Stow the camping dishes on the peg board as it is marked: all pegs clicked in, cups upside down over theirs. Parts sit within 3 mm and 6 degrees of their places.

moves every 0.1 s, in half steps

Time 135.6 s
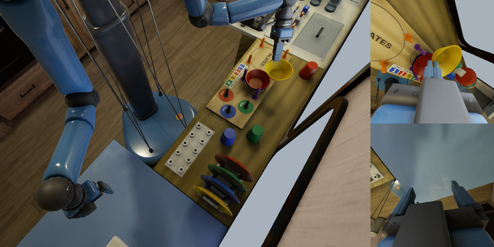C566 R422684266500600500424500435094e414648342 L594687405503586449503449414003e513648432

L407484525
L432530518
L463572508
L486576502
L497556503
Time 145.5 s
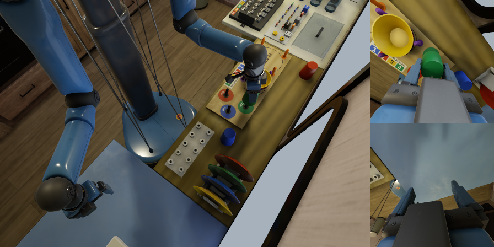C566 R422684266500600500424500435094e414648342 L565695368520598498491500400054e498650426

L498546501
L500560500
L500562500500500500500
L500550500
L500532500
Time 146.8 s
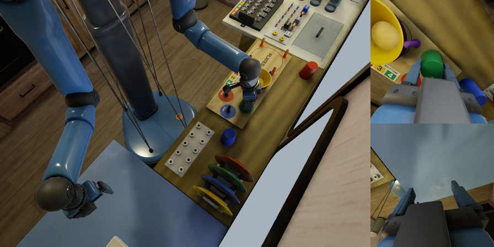C566 R422684266500600500424500435094e414648342 L565712368520598498491500400056e498650427

hold
hold
hold
L498490501
L494472502
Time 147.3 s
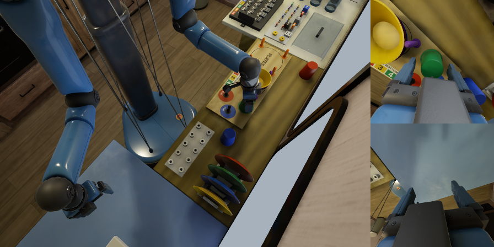C566 R422684266500600500424500435094e414648342 L565710368520598498491500400082e498650427

L490452501
L486434495
L474442474
L460472444
L451496424
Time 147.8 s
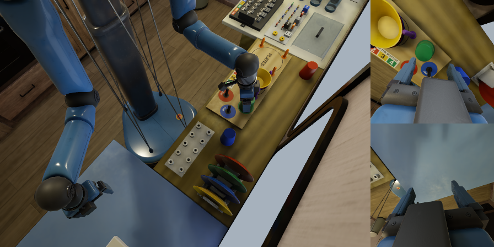C566 R422684266500600500424500435094e414648342 L557698360520598498491500400082e498650426

L447506419
L449508418
L448510421
L449510425
L452508428
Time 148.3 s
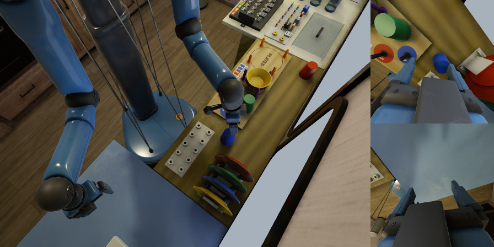C566 R422684266500600500424500435094e414648342 L544700340520598499491500400082e501648414

L462512442
L476522465
L490522484
L497510495
hold
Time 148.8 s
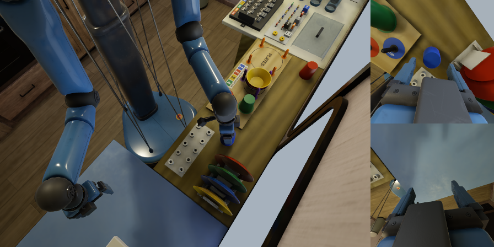C566 R422684266500600500424500435094e414648342 L538705331520598498491500400082e501647408

hold
hold
hold
L504514501
L507530502499502498500
L509538502
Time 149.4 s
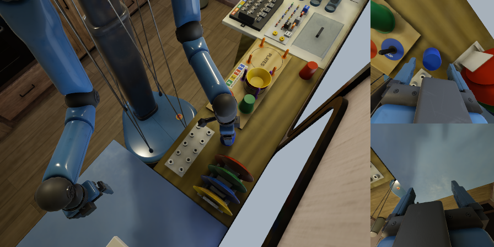C566 R422684266500600500424500435094e414648342 L539708331520598498490500400082e502647408

L509540502
L508534500
L504524499
L502512499
hold
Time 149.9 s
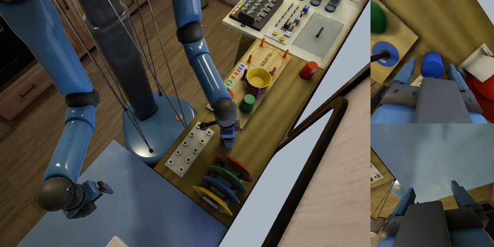C566 R422684265500600500424500435094e414648342 L541716331520598498490500401082e502646407

hold
L500500500500500500467
hold
hold
hold
hold
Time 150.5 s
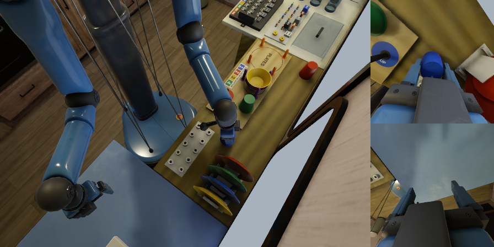C566 R422684266500600500424500435094e414648342 L541716331520598498490500401054e502646407

hold
hold
hold
L500482500500500500494
L501462502
L500442506
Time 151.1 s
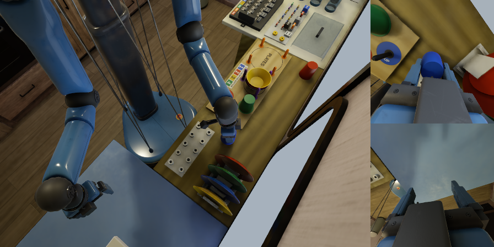C566 R422684265500600500424500435094e414648342 L541710331520598498490500401053e502647407

L500430516
L505436542
L508452568
L510466584
L511476590
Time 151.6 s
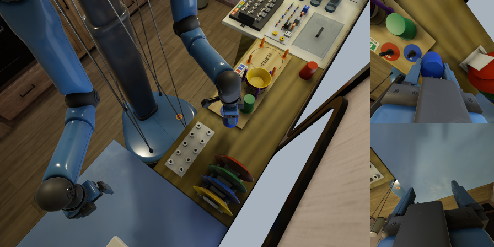C566 R422684265500600500424500435094e414648342 L542697345520598497490499401053e499649419

L510484586
L508488578
L507496558
L505504536
L502504516
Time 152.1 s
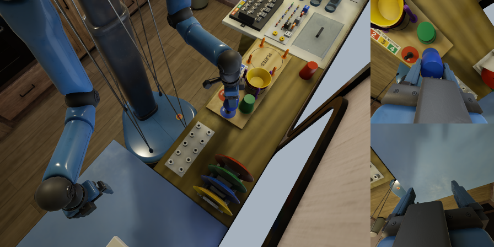C566 R422684266500600500424500435094e414648342 L544695363520598498490500401053e493650432

L499502504501498502500
hold
L500500500500500500500
hold
hold
L500522500
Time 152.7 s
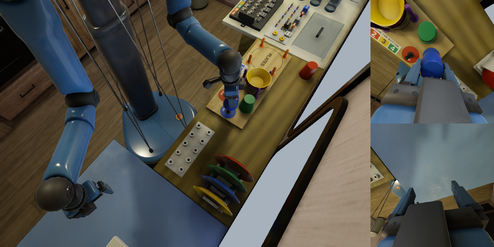C566 R422684266500600500424500435094e414648342 L544695363520598498490500400053e493650433

L500546500
L500560500
L500562500
L500550500
L498532501
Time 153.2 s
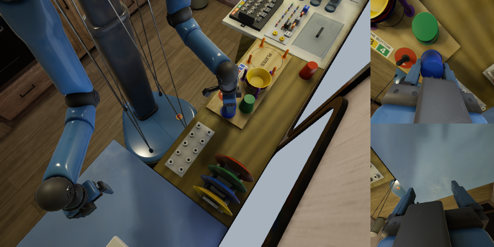C566 R422684266500600500424500435094e414648342 L545710363520598498490500400053e492650433

L498514501
hold
hold
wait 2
L502500499500500500529
hold
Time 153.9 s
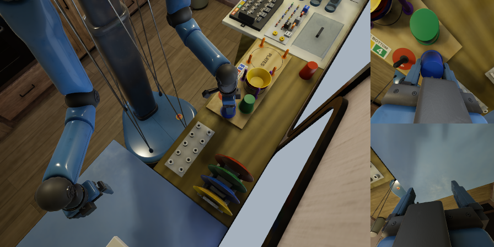C566 R422684266500600500424500435094e414648342 L545712363520598498490500400053e492650433

hold
hold
hold
hold
L496488501
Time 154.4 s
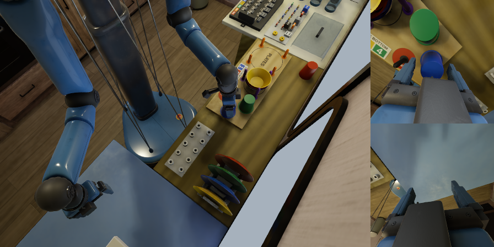C566 R422684266500600500424500435094e414648342 L545712363520598498490500400082e492650433

L492466500
L495442503
L502422506
L527432518501500498500
L565466534501500496500
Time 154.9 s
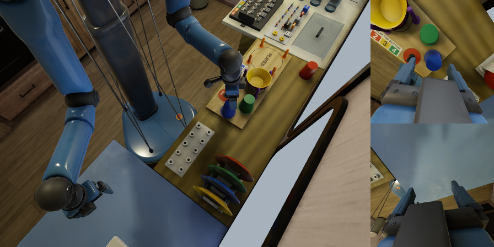C566 R422684266500600500424500435094e414648342 L548696366521598498490500400082e492650434

L590492544498500494500
L598502549500500494500
L598506549500500494500
L598508549500500494500
L598508549500500494500
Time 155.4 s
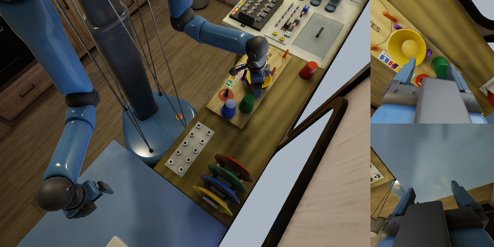C566 R422684266500600500424500435094e414648342 L574697379526597497490500400082e495650430

L598508549500500494500
L598508549500500494500
L598506549500500494500
L598506549500500494500
L598506549500500492500
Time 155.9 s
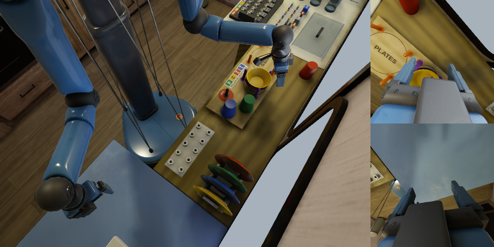C566 R422684266500600500424500435094e414648342 L601698393531595497490500401082e508649425

L598506549
L598508549500498494500
L598508549500498492500
L598506549498500492500
L595506547498500494500
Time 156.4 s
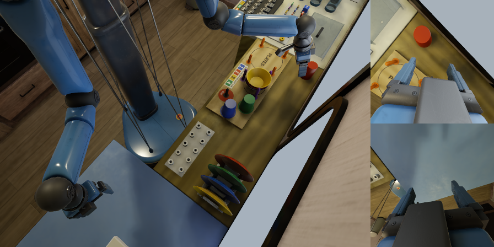C566 R422684266500600500424500435094e414648342 L626700405536593496490499400082e527644424

L591506546500500494500
L574512536
L547524521
L522524511499500498500
L505512505
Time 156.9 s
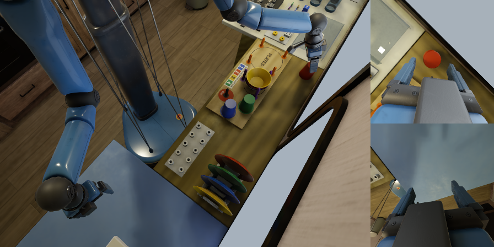C566 R422684266500600500424500435094e414648342 L642705414538592496490500400082e542636425

hold
hold
hold
hold
L506514498
L512528497502500499500
